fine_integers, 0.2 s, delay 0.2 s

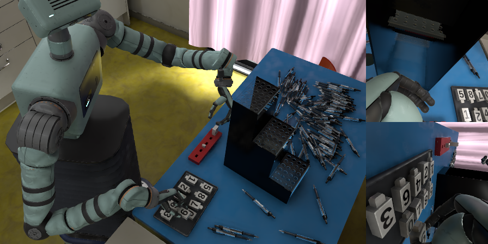R 430 -268 48, 66 -33 -68, 46 89 1, 10, tips 13 23 104, 13 56 105, 5 36 58. L 507 29 169, -53 -67 -52, -81 22 55, 25, tips 13 -21 105, 18 -58 105, 4 -58 105. Base. Camera 506 -769 1081, -9 64 -76, 99 13 -1
43022,-26843,4840,5518,22588,-2354,1000,1264,2338,10418,1284,5552,10500,515,3644,5780,50665,2902,16939,15079,-14822,1229,2455,1280,-2060,10458,1770,-5784,10527,353,-5767,10534,0,0,0

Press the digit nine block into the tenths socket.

43964,-17975,7887,4090,20535,-2158,0,1358,3442,10163,1387,4454,10246,518,3646,5407,50663,2976,16935,15072,-14819,1236,2482,1233,-2030,10500,1769,-5801,10530,354,-5782,10540,-5,-9,-1
